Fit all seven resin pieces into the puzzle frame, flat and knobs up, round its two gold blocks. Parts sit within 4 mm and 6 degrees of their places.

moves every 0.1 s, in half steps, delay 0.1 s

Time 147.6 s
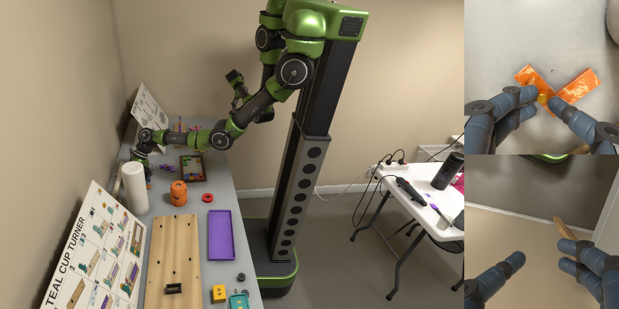C534 R527687655500600500411500454034t500474645i512525646m488525646e553653575 L410712487500600500440500420010t500515645i512488647m488488647e502635481

Lt500501500i500501500m500505500
Lt500499499i500502499m500501499
Lt500497498i500504498m500501499
hold
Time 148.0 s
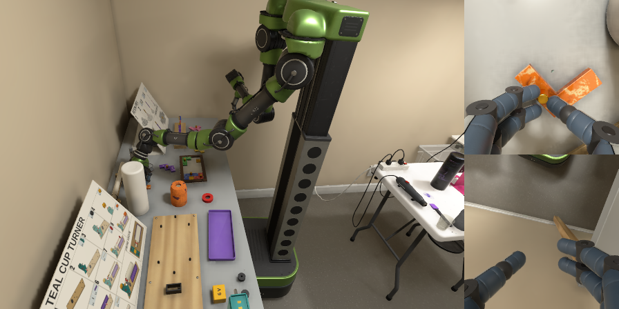C534 R527687655500600500411500454034t500474645i512525646m488525646e553653575 L410712487500600500440500420005t500514645i512490647m488494647e502635481

Lt500496499m500501500
L502494498
L502478498
L502456500502498500500
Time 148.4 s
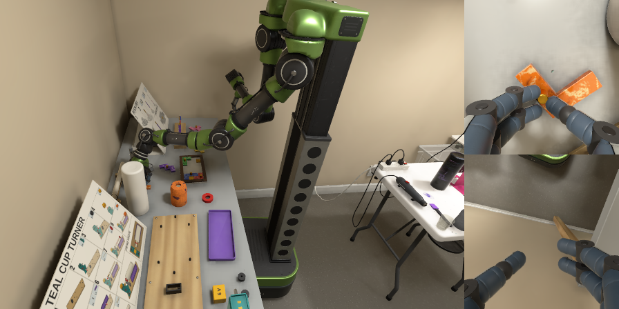C534 R527687655500600500411500454034t500474645i512525646m488525646e553653575 L410712487500600500440500420004t500513645i512490647m488494646e502635481

L509432513501478494500
L519420525498454490500
L539424531500430498500
L557440530502416510500
